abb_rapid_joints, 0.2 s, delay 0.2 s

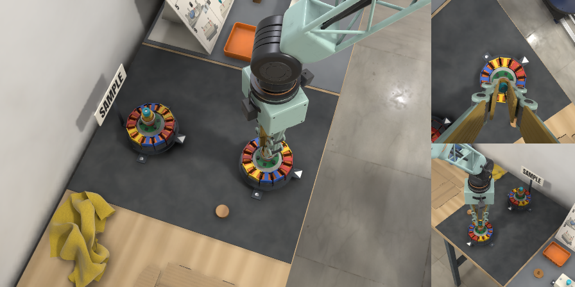R joints -11 44 97 0 40 147, 830 154 134, 0 0 -100, -69 73 1, 17. Torso joints 165. Camera 731 649 1131, 19 -41 -89, -94 -33 -5
MoveAbsJ [-10.8,43.8,96.8,0.4,39.5,147.0], vmax, fine, tool0;
g_MoveTo 17.4;
Set_torso [165.1];

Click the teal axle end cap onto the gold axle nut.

MoveAbsJ [-10.8,43.7,96.6,0.3,39.9,147.2], vmax, fine, tool0;
g_MoveTo 46.2;
